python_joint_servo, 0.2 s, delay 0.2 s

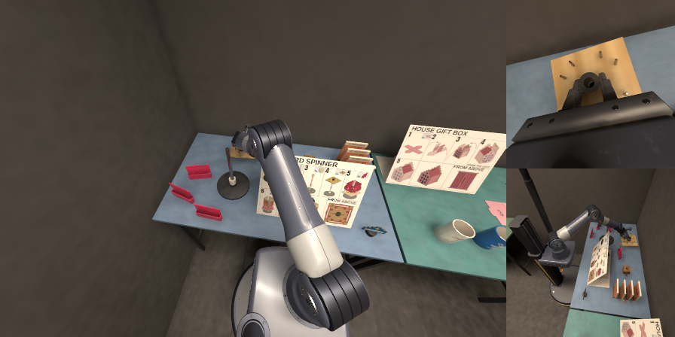R joints -32 71 55 -47 23 -115, 707 329 66, 65 6 -75, 10 -100 0, 33. Torso joints 554. Base. Head 10 53. Camera 16 167 772, 59 10 -80, 17 -99 0
arm.servo_j([-0.559, 1.239, 0.954, -0.826, 0.407, -2.001])
arm.gripper.move(0.033)
torso.move(0.554)
base.move(0.000, 0.000, 0.000)
head.move(0.167, 0.922)

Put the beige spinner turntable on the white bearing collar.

arm.servo_j([-0.594, 1.021, 1.068, -0.747, 0.545, -2.025])
arm.gripper.move(0.000)
